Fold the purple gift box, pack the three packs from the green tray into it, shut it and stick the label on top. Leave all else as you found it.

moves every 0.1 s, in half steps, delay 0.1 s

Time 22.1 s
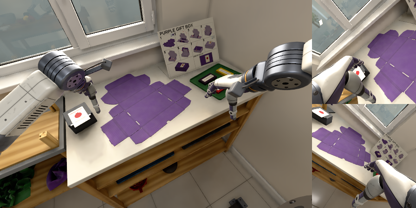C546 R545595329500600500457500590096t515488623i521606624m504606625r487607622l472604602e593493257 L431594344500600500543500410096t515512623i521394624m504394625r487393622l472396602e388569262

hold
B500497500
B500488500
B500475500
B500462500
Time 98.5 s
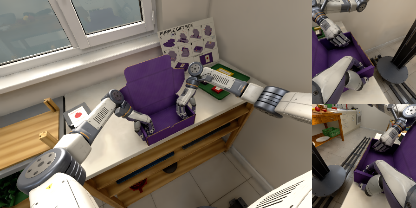C546 R528642356523588458410502456021t515530624i521565625m504566624r488566621l472566609e598605337 L474643330506586450405489470004t515461623i522442625m504443624r488445620l473444609e435582273

R498492504500502500500r500508500l501508499 Lt498466481i496515494m500506498
R496458508500502502500e509482512
R499418516502504502500
R508398528506506506500 Lt499466481i496517493
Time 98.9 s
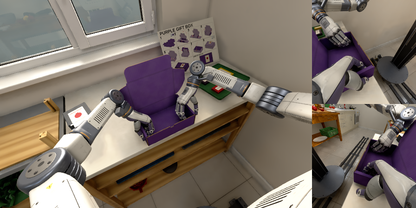C546 R528639356521589459409502458049t515514624i521579625m504579625r488579621l472581609e599605338 L474643330506586450405489470004t516461623i524442625m504443624r488445620l473444609e435582273

R520404537511510509500
R541432556513512511500
R560460573513512511500 Li498519492m500506497
R567482586513512511500
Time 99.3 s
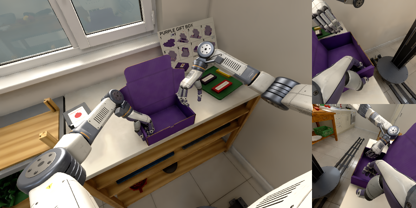C546 R532621363514592464407500463050t515514625i521579625m504579625r488580621l472582609e605598342 L474643330506586450405489470004t516461623i522442625m504443624r487445620l473444609e435582273

R564486595515512511500
R546492602515512511500 Li496517493
R526494607515512511500
R498498604513512511500
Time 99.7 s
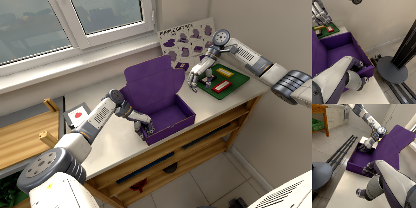C546 R544617381504596472404495471050t515514625i521579625m504579625r488580621l472582609e612593344 L474643330506586450405489470004t516462623i524442625m504443624r487445620l473444609e435582273

R472500602513512511500 Lt500466481i498519492m501505498
R447502597512510507500
R432504580510506505500
R418506529
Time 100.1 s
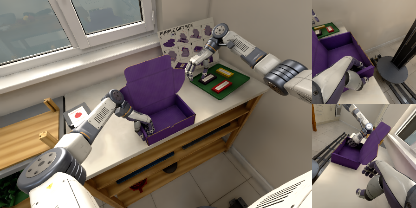C546 R541617401494598480403490478050t515514625i521579625m504579625r488580621l472582609e602585349 L474643330506586450405489470004t516461623i523442625m504443624r487445620l473444609e435582273

R413510481 Li496518492
R438508471
R471504486
R494502500500502500500 Li499520491m500506497
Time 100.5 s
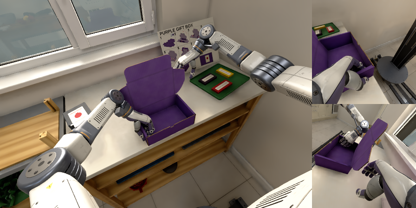C546 R527617402493598483403490479050t515514625i521579625m504579625r488580621l472582609e591583349 L474643330506586450405489470004t516461623i522442625m504443624r487445620l473444609e435582273

hold
R498504504 Lt501467481i497519492
Li492513495m500505498
hold
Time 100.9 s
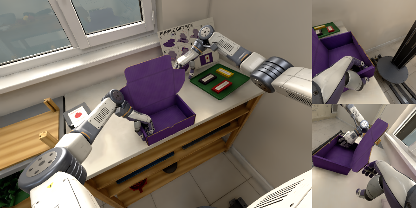C546 R526617402493598483403490479050t515514625i521579625m504579625r488580621l472582609e591583349 L474643330506586450405489470004t517463623i528444625m504444623r488446619l473444609e435582273

Lt501466481i496518492
Lt501467482i497520491
R502504500
R515498475 L498516502
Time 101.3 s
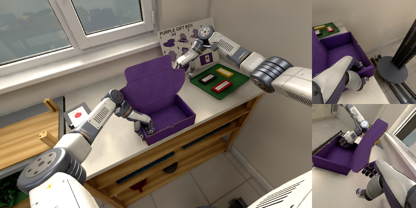C546 R526617401493598483403490479050t515514625i521579625m504579625r488580621l472582609e591583349 L474643330506586450405489470004t516461623i521442625m504443624r487445619l473444609e435582273

R527492450e571544486 L498520502i502522490
R531494446500502504500 Lt504467482i503521491m501507497r501501500
R526502456500506506500
R518508461501512510500i500501500
